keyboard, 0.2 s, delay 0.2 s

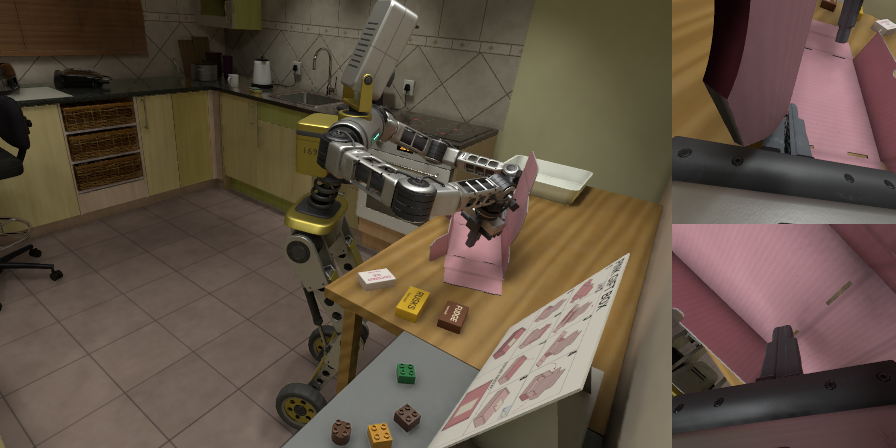R 431 558 1074, -5 94 34, 56 31 -77, 0. L 596 554 1249, -29 45 -84, -95 -1 32, 3. Base. Camera 611, 3 44 90, 100 -7 0

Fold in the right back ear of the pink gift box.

R> a3 s28 i6 e12 j3 L> x2
